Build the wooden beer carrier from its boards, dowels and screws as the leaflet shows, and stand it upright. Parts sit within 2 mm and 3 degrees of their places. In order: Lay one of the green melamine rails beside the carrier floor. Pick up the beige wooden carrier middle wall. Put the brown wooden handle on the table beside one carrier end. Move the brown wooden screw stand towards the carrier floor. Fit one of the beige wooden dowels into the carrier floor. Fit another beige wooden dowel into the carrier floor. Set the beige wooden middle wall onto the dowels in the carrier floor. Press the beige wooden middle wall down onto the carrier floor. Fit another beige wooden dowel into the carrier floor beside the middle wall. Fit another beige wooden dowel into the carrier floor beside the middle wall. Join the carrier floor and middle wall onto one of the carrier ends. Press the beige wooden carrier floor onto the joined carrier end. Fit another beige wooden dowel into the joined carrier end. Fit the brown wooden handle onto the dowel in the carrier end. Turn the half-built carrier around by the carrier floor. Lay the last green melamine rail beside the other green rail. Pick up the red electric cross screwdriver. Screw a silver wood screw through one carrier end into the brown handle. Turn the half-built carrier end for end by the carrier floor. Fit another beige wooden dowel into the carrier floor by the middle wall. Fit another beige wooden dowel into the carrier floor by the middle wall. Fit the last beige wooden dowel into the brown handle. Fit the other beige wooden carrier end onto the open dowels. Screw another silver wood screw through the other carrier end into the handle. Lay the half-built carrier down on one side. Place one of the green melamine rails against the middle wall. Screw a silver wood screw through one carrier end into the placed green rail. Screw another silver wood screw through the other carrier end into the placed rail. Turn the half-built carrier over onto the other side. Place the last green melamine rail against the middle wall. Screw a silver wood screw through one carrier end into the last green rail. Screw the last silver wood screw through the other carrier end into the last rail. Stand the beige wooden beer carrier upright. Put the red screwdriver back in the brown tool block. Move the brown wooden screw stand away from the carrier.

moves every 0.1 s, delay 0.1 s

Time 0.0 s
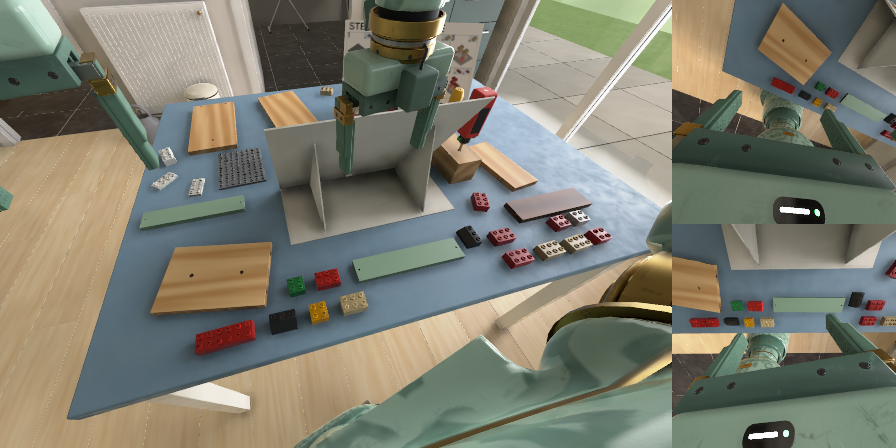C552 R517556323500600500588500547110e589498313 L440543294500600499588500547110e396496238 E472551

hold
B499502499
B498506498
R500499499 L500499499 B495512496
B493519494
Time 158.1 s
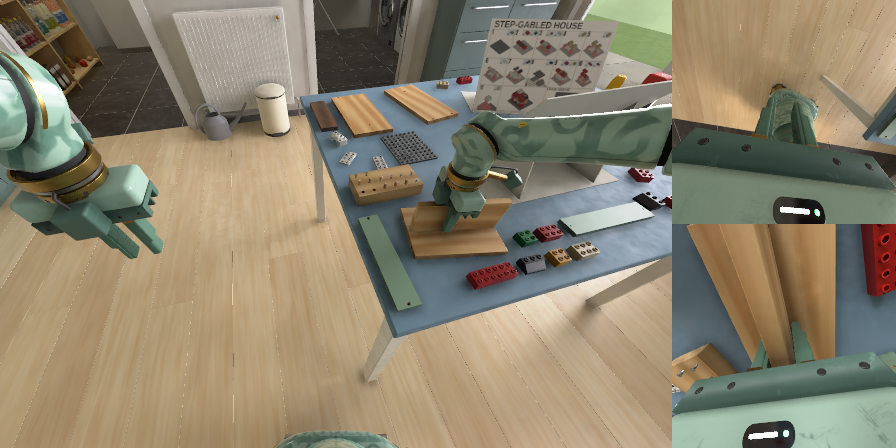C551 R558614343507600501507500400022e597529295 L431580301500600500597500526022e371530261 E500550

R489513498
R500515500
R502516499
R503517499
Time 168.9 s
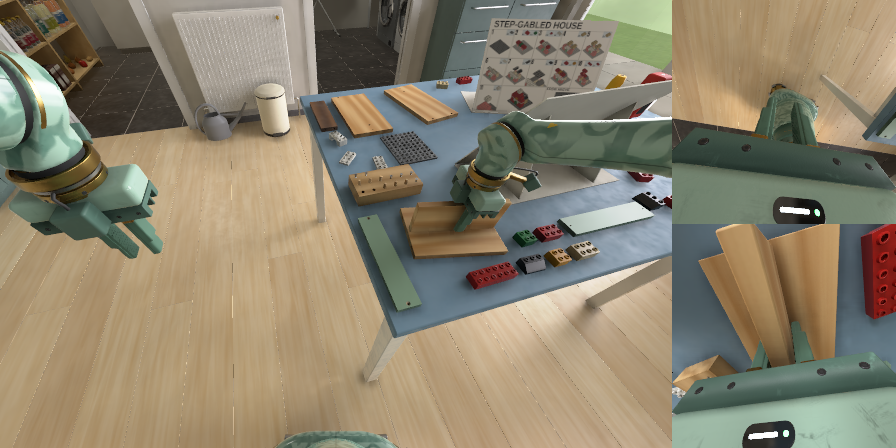C551 R575615344493600500507500400022e612533285 L431580301500600500597500526022e371530261 E500550

R530507500499500505500
R511511500
R500513500
R499515500
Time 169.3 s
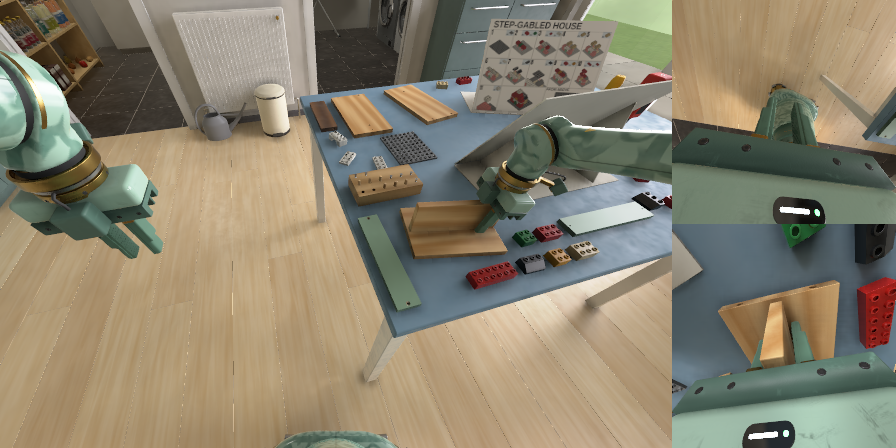C551 R583617345489599500507501400022e616535283 L431580301500600500597500526022e371530261 E500550

R499516499
hold
R498516498
hold
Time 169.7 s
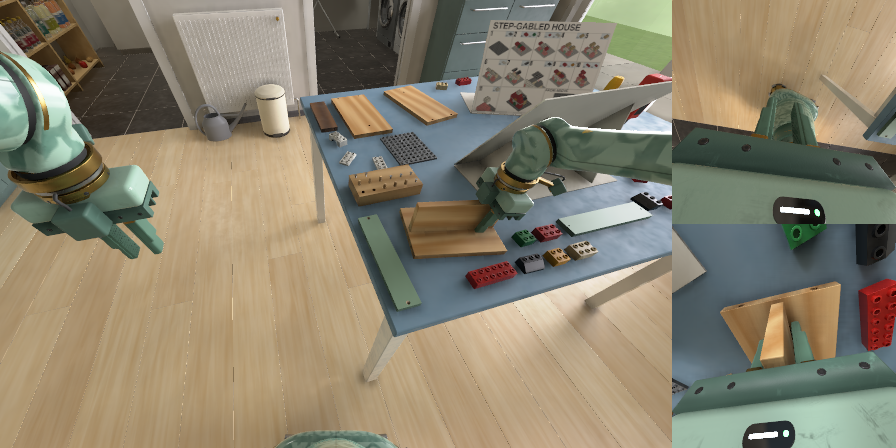C550 R584617345490600501506502400022e615536283 L431580301500600500597500526022e371530262 E500550

hold
R497506498
R495498498
R485493498499500499500
R475491498501500494500
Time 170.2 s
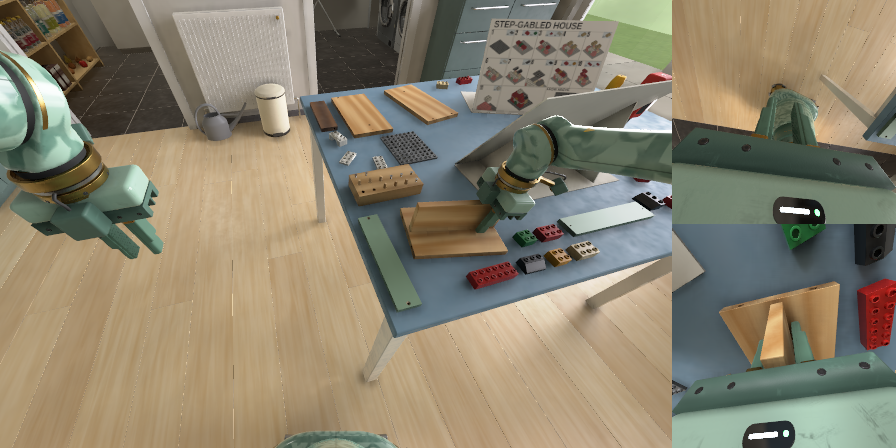C551 R583616344490599499507500400022e615535282 L431580300500600500597500526022e370530261 E500550

R474492498501500493500
R480497498500500494500
R489500499
hold
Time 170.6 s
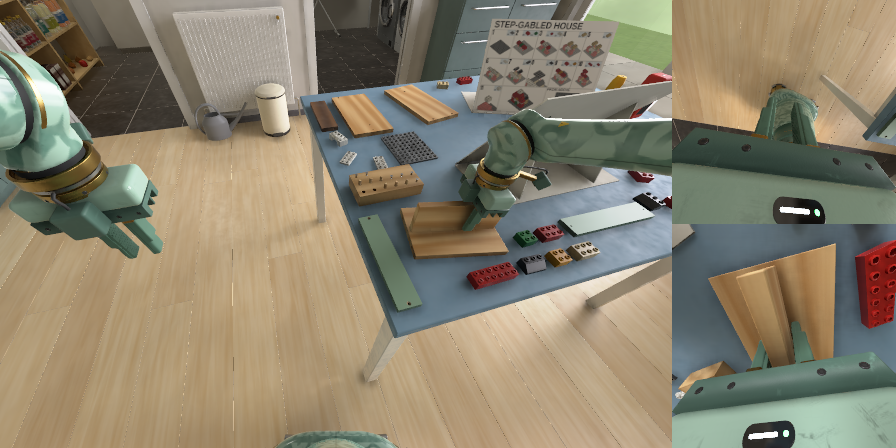C551 R574614343498600500507500400022e611532286 L431580301500600500597500526022e371529261 E500550

hold
hold
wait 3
R500501500
hold
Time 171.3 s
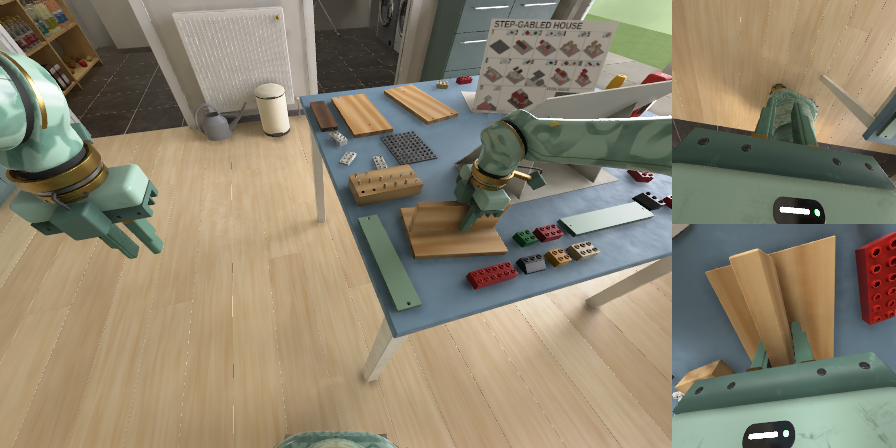C551 R573614343499600500507500400022e610532287 L431580301500600500597500526022e371530261 E500550

hold
hold
R500499499500500500478
hold
hold
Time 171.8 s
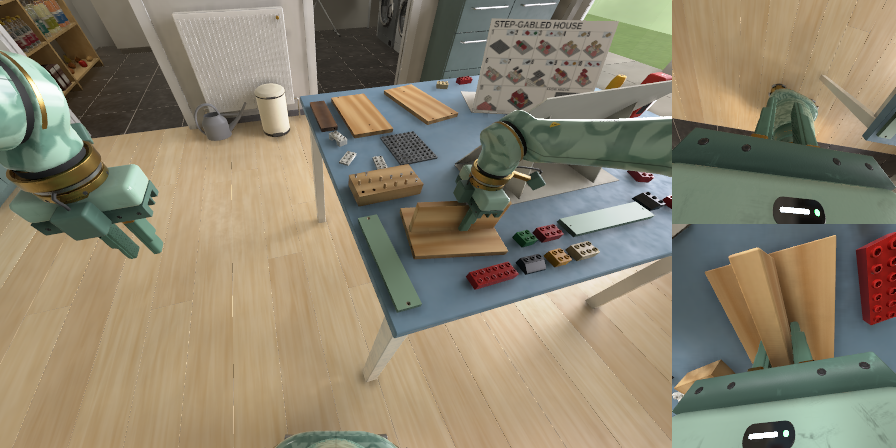C551 R573614343499600500507500400015e610532287 L431580301500600500597500526022e371530261 E500550

hold
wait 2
R500486499500500500500
R500472497500501500500e502482496
R500460491500506500500
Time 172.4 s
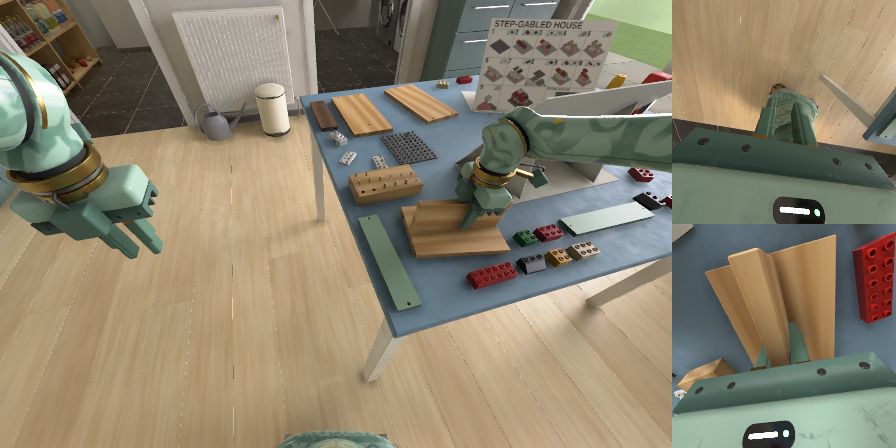C551 R573609343499600500506500400015e610528285 L431580300500600500597500526022e370529260 E500550

R499455483500512500500
R499456477500517500500
R499459474500519500500
R499461472500520500500
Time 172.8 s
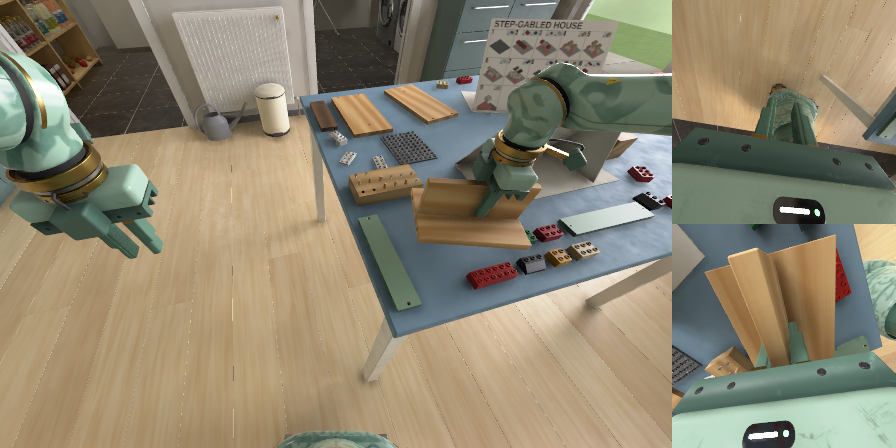C551 R573592334500600501484501401015e616519278 L431580301500600500597500526022e370530261 E500550

R499461472499520500500
R498461472499520500500
R498460473500520500500
R498460473500520500500
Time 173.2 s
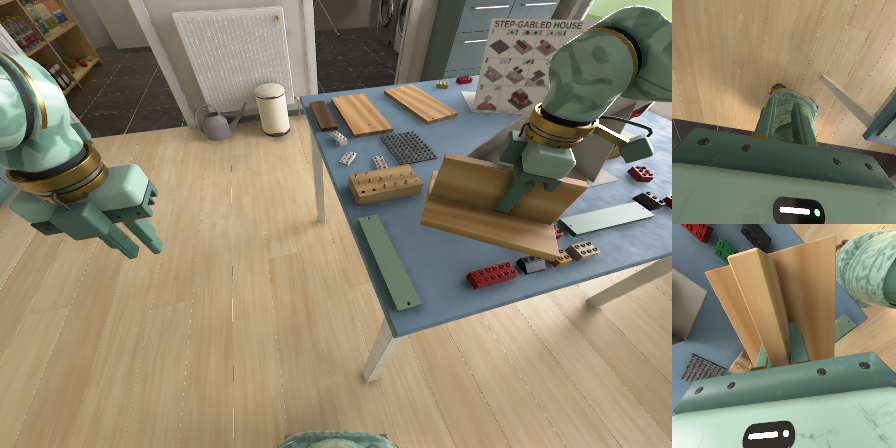C551 R572576323500600501456501410015e621513269 L431580301500600500597500526022e371530261 E500550

R497461473499519500500
R497461473499519500500
R497460473500520500500e505486481
R497461473500520500500e505488482
